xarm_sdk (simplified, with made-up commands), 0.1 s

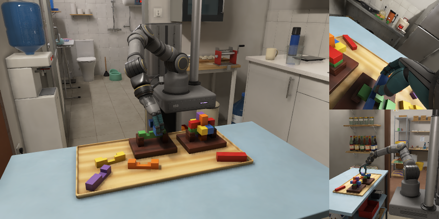R 546 -242 919, -3 24 -97, 100 -6 -4, 31, tips 13 16 104, 17 59 105, 3 60 105. Base. Camera 1279 -461 1274, -89 29 -35, 31 95 0
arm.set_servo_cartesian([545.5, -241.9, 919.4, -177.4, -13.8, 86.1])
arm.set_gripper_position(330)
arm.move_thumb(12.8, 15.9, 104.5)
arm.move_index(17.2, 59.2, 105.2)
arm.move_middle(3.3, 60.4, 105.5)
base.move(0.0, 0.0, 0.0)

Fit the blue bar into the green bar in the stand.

arm.set_servo_cartesian([545.8, -242.1, 913.6, -177.5, -13.7, 86.1])
arm.set_gripper_position(174)
arm.move_thumb(13.1, 28.5, 102.3)
arm.move_index(17.0, 50.9, 103.3)
arm.move_middle(3.5, 55.3, 104.2)
base.move(0.0, 0.2, 0.0)
